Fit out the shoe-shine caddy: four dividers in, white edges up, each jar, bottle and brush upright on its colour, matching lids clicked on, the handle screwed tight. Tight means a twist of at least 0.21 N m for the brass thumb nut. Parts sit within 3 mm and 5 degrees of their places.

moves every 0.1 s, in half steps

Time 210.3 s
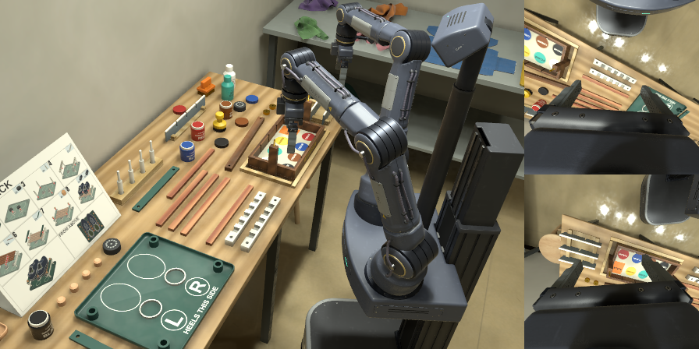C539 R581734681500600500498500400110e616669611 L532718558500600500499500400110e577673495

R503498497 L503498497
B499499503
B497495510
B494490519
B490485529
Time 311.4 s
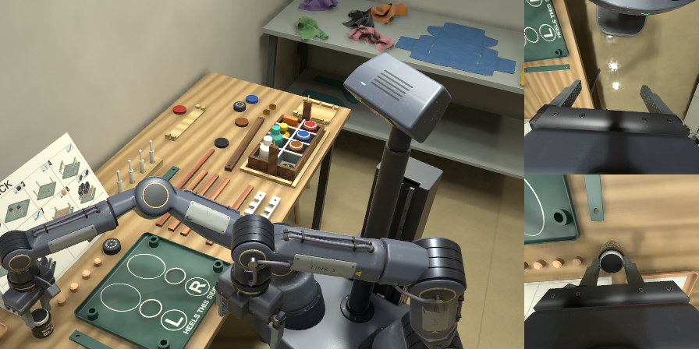C539 R383779449500600501460501408043e450715489 L508718402500600500582500442110e586672404

R554432517500492500500
R589432528500484500500e556420566
R611438534500476500500
R616450533498472499500
R619456533500472497500
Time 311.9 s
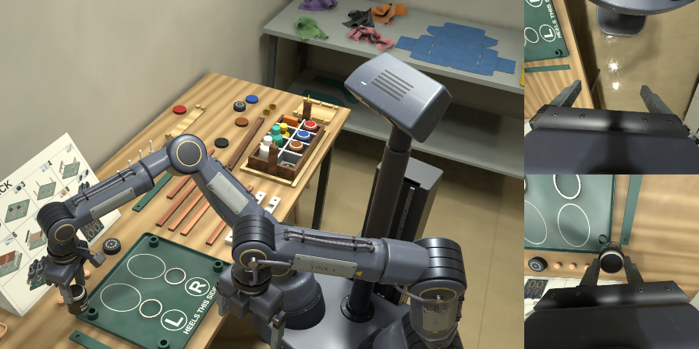C539 R409764456499600500478500402043e467694503 L508718402500600500582500442110e586672404

R622456535501474498500
R619454536500474500500
R624452537500472500500
R624454537501472498500
R622456535501472496500
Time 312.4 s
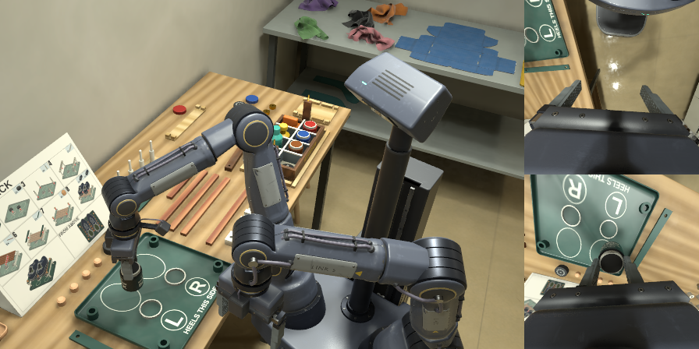C539 R441752466499600501503501400043e504671500 L508718402500600500582500442110e586672404

R619456536500472497500
R619456536500472500500
R619456536500472500500
R615458535500474497500e631518475
R594464528500478497500
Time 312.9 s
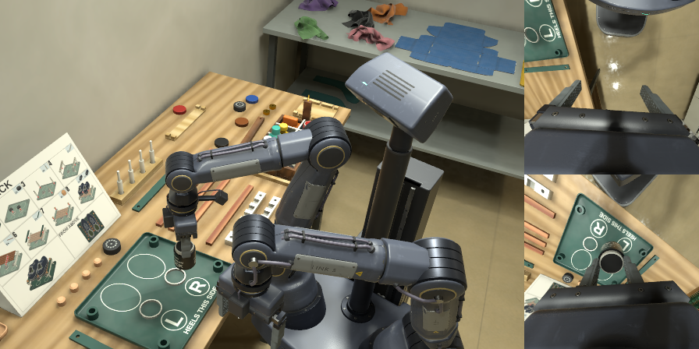C539 R471741475499600500527500404043e545668485 L508718402500600500582500442110e585673404

R565474519501484498500
R535486511
hold
hold
hold
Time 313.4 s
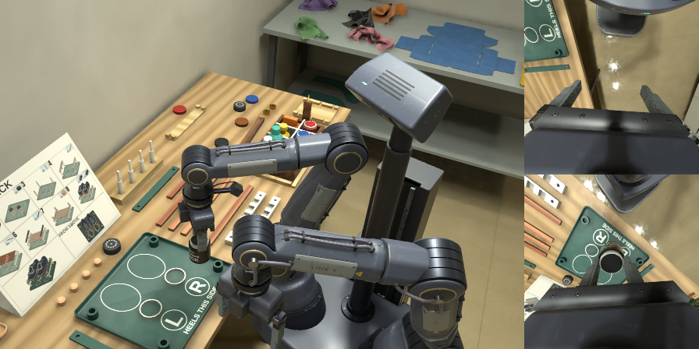C539 R477739477500600501532501405043e555671485 L508718402500600500582500442110e585673404

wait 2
B499500500
B494499500
B487497500
B479495500
B473494500
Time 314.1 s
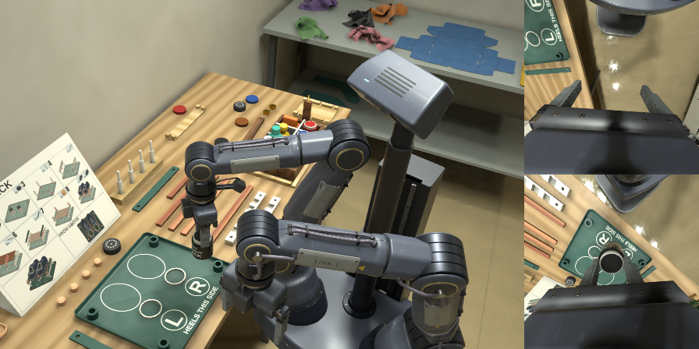C539 R479739481500600501532501405043e557671490 L510718407500600500582500442110e588672409

B466493500
B460491500
B455490500
B450489500
B445488501
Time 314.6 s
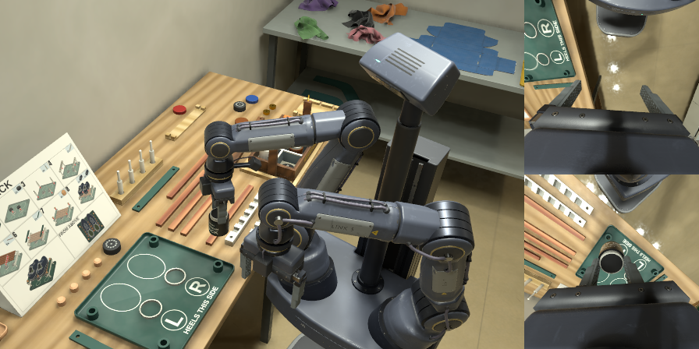C539 R488739503500600501532501405043e566671511 L519718428500600500582500442110e597672430

B441487501
B439486500
B434485500
B433485500
B430484500
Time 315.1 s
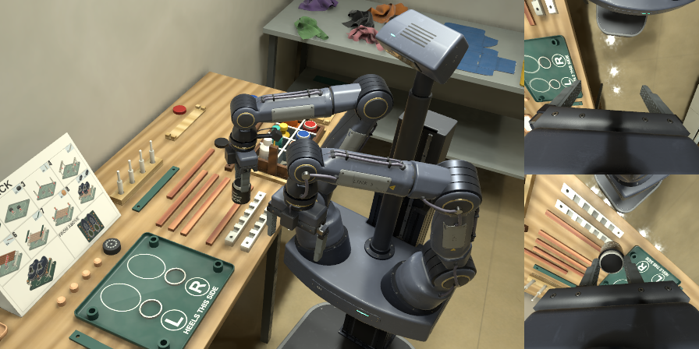C539 R502739535500600501532501405043e580671544 L533718461500600500582500443110e610672463

B431485500
B429484500
B431485500
B430485501
B434486501
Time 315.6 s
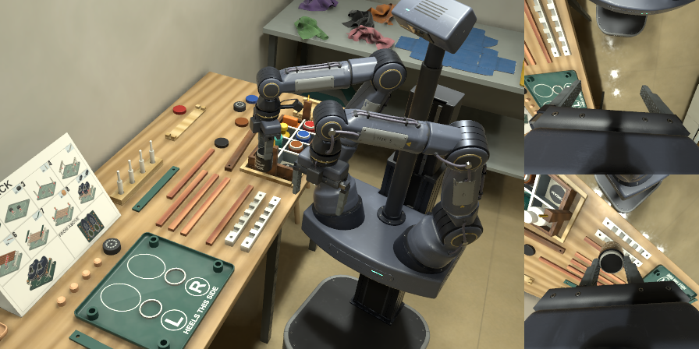C539 R517739572500600500532500405043e594671580 L548718497500600500582500443110e625672498

B435485500
B439486500
B445488500
B450489500
B453490500
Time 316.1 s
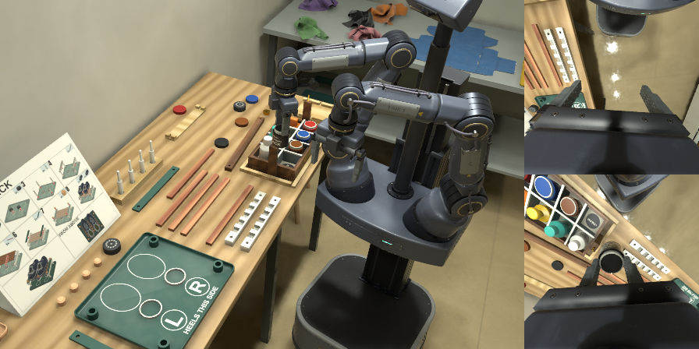C539 R530739602500600500532501405043e607671610 L561718527500600500582500443110e638673529

B459491500
B465492500
B472494500
B478495500
B485496500
